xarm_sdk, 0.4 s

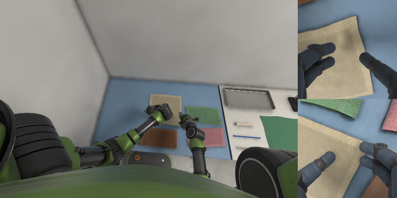R 395 -198 867, 31 0 -95, -88 -37 -29, 34, tips 0 -26 145, 12 25 146, -12 25 146. L 416 11 865, 13 0 -99, 34 94 4, 35, tips 0 26 145, 12 -25 147, -12 -26 147. Base. Head 6 63. Camera 94 6 1758, 45 5 -89, 10 -99 0
right.set_servo_cartesian([394.5, -198.4, 866.9, -163.0, -6.6, -69.1])
right.set_gripper_position(231)
right.move_thumb(0.0, -26.2, 145.5)
right.move_index(11.5, 25.5, 146.4)
right.move_middle(-11.5, 24.9, 146.4)
left.set_servo_cartesian([415.9, 10.6, 864.5, 177.7, 6.9, 159.7])
left.set_gripper_position(233)
left.move_thumb(0.0, 26.3, 145.4)
left.move_index(11.5, -25.3, 146.7)
left.move_middle(-11.5, -25.5, 146.7)
base.move(0.0, 0.0, 0.0)
head.move(5.8, 63.0)

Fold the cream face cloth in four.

right.set_servo_cartesian([417.4, -193.9, 886.4, -167.3, -4.7, -69.6])
right.set_gripper_position(230)
right.move_thumb(0.0, -26.6, 145.4)
right.move_index(11.5, 25.9, 146.3)
right.move_middle(-11.5, 24.7, 146.5)
left.set_servo_cartesian([435.1, 17.0, 890.9, 177.0, 4.1, 142.6])
left.set_gripper_position(232)
left.move_thumb(0.0, 26.0, 145.4)
left.move_index(11.5, -25.9, 146.7)
left.move_middle(-11.5, -25.1, 146.6)
head.move(5.9, 63.0)
